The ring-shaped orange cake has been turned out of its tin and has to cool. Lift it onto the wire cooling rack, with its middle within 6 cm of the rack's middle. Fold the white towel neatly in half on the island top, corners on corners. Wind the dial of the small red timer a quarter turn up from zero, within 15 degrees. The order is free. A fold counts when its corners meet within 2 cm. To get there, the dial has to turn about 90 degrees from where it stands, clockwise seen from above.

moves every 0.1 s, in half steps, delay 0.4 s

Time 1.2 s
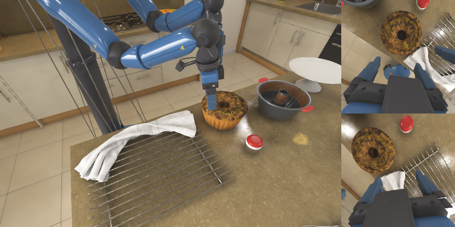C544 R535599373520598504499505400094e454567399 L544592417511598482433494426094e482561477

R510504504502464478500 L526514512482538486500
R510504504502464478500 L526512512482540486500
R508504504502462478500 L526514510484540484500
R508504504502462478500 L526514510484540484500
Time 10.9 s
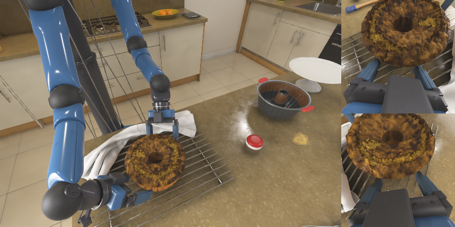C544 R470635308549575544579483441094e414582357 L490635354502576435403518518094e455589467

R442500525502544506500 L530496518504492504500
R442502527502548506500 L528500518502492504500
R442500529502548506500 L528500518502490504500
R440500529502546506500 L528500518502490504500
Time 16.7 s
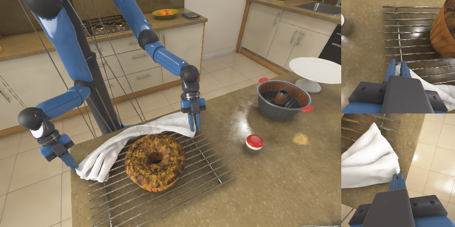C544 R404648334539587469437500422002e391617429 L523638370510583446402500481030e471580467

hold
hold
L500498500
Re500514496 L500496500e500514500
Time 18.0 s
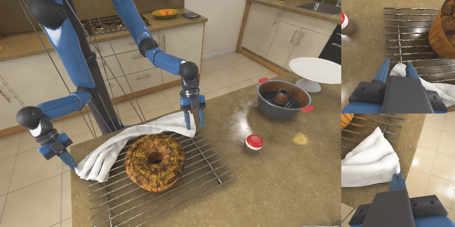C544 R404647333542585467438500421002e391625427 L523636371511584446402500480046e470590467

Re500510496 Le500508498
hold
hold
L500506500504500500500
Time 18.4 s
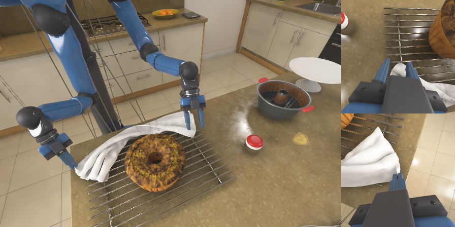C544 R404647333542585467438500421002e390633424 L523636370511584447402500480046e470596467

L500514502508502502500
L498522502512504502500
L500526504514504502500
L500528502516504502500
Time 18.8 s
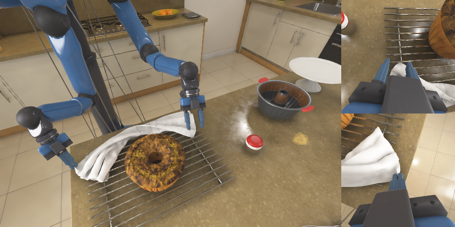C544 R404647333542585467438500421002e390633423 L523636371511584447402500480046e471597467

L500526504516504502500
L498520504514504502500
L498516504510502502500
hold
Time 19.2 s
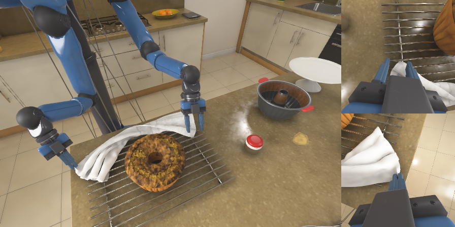C544 R404647333542585467438500421002e390633423 L523641371508589455402500483046e472592464

L500502502502500500500
hold
hold
hold
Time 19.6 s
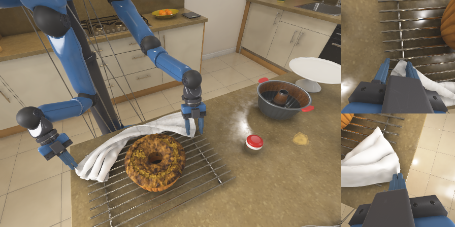C544 R404647333542585467438500421002e390633424 L523646372506593463401500485046e474584459

L500500500500500500460
L500500500500500500460
L500500500500500500460
hold
L500500500500500500460
hold
L500500500
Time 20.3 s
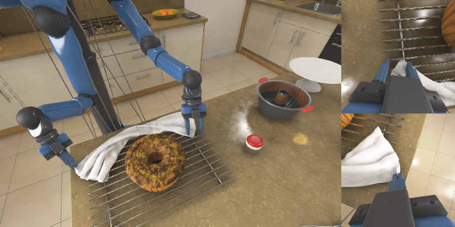C544 R404647333542585467438500421002e390633423 L523646372506593463401500485046e474583459

hold
hold
hold
hold
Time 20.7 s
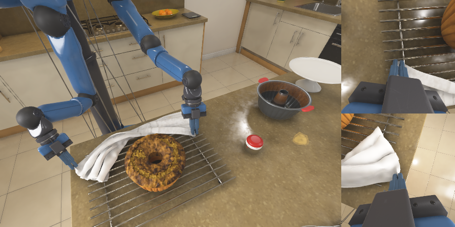C544 R404647333542585467438500421002e390633423 L523646372506593463401500485004e474583459

R504482506492498488500 L502482506498500500500
R506458512482494476500 L506460512496500500500
R508436518478492470500 L510436518494500500500
R512422522478490470500 L514422524
R518418524480488470500 L518416528
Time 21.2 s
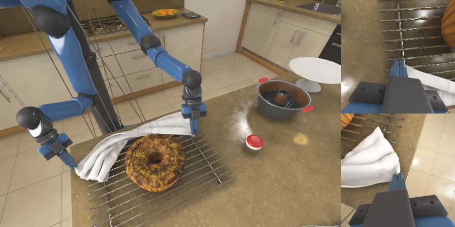C544 R405646334545582465439500421002e391633425 L523644372506593463401500485004e474584460

R524416522480484470500 L526416530
R532414522482480470500 L535416537498502500500
R538412525486478472500 L543414543
R542412527488478474500 L547414549498500500500
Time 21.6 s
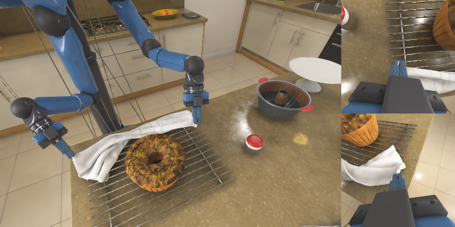C544 R407632338562566458443500418002e392633428 L525631376506592460401500484004e474589463

R542412527490476476500 L547414551496500498500
R542412529492472478500 L549416551492500498500
R546416529492468480500 L551418549488500498500
R556422531494466482500 L557424547486500498500
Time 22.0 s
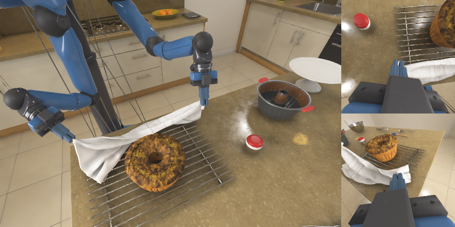C544 R414613343580546461456501410002e391633426 L533613385506591459401500485004e479587465

R563430535496464482500 L565432547484500498500
R571436539498462482500 L573436549482500498500
R577440541500462484500 L577440549482500498500
R579440543500464486500 L579442549482500498500
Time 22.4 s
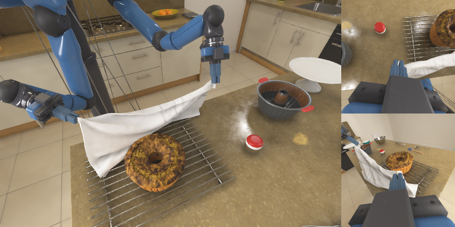C544 R424595349592531477476500403002e388633418 L544594396508588453401500485004e487582470

R579442543500468488500 L577442547482500496500
R575446545502470488500 L573444549482500496500
R565450549504470486500 L567448549482500498500
R547458561504468484500 L551458551482500498500
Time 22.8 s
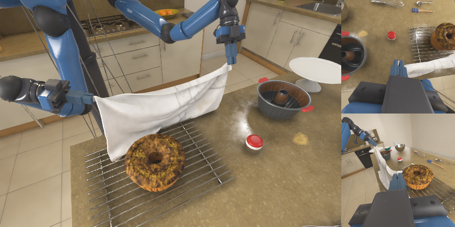C544 R440581357598519504504501400002e388631407 L561581406509581442401500485004e497576477

R529466572504468484500 L537466555482502496500
R509476582506470486500 L521474556480504496500
R495484586506472488500 L509480556480506498500
R491488576504474490500 L503486546482510498500
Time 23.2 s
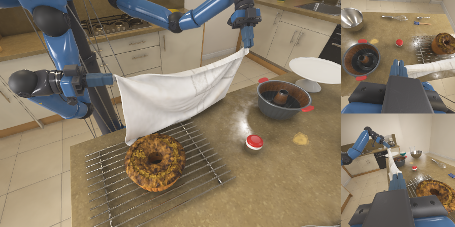C544 R457569370595509530530501405002e394629398 L577568418510571430401499485004e508565489

R491492558502476492500 L504488534482512498500
R496498528502484496500 L502496518
R498500506
L500500498500502500500
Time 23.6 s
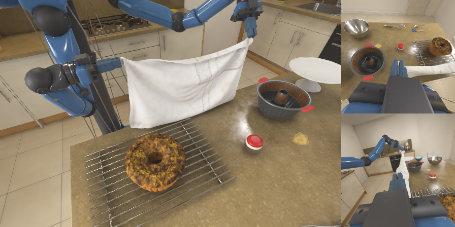C544 R458565386588499547547501412002e396630402 L581564428509561421401500489004e510568496

L498498498
hold
R500498502
hold
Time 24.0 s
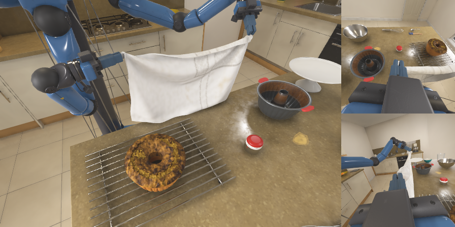C544 R457564391583497555555500416002e396631404 L581564432505556417400500493004e511570501

R500498502
R500498502 L500500500
hold
hold
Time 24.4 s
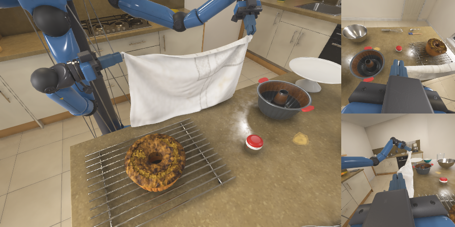C544 R457564391584497555555500416002e396631404 L581563432505556417400500494004e511570501

hold
hold
hold
hold
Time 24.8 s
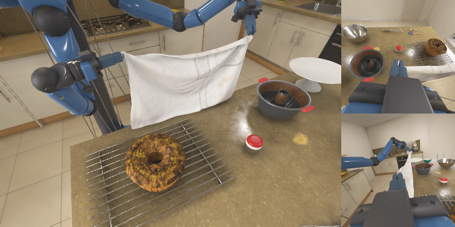C544 R457564391584497555555500416002e396631404 L581563432505556417400500494004e511570501

hold
hold
hold
hold
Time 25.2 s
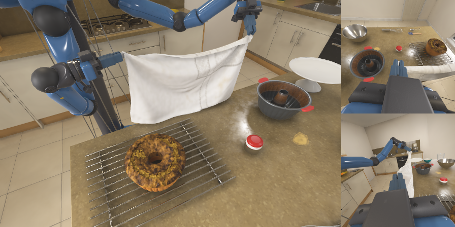C544 R457564392584497555555500416002e396631404 L581563432505556417400500494004e511570501

hold
hold
hold
hold
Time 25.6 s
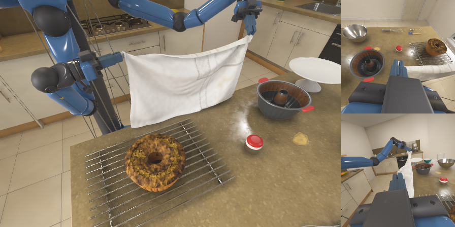C544 R457564392584497555555500416002e396631404 L581563432505556417400500494004e511570501

hold
hold
hold
hold
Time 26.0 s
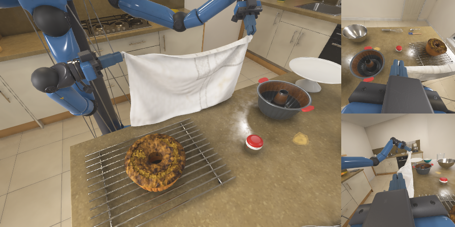C544 R457564391584497555555500416002e396631404 L581563432505556417400500494004e511570501

hold
hold
hold
hold
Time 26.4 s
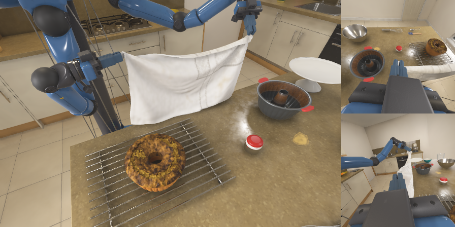C544 R457564392584497555555500416002e396631404 L581563432505556417400500494004e511570501

hold
hold
hold
hold
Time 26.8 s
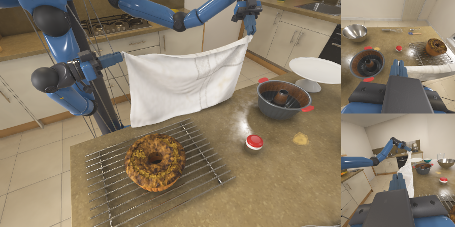C544 R457564392584497555555500416002e396631404 L581563432505556417400500494004e511570501

hold
hold
hold
hold
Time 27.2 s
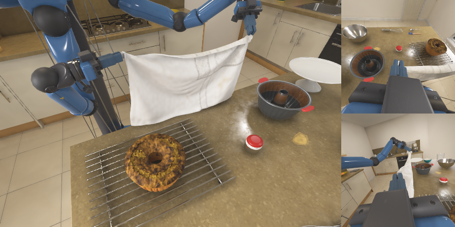C544 R457564392584497555555500416002e396631404 L581563432505556417400500494004e511570501

hold
hold
hold
hold
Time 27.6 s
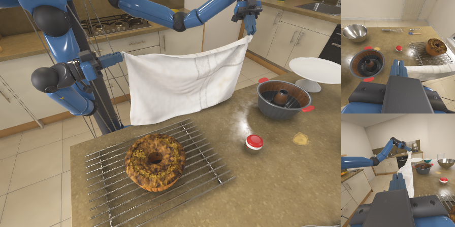C544 R457564392584497555555500416002e396631404 L581563432505556417400500494004e511570501

hold
R498490500506498488500 L498488504500490500500
R496480502512498478500 L498478508500482500500
R494472504514498480500 L496468510500478498500
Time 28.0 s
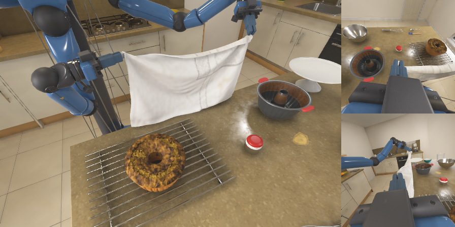C544 R457564392584497555555500416002e396631404 L581563432505556417400500494004e511570501

R494466504510500484500 L496460510500478498500
R496470502504500492500 L496464508500478500500
R498480498500500500500 L500478502500478500500
R504512486494502510500 L506514486500480500500
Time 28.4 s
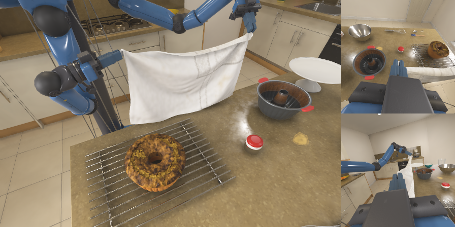C544 R457560392582484555556500417002e395632408 L581559433515556419402500482003e510573500

R512542476490506518500 L510548472500484500500
R516556470488510522500 L512564466500488500500
R516556468486514526500 L515564464500490500500
R517552464486518526500 L517560460
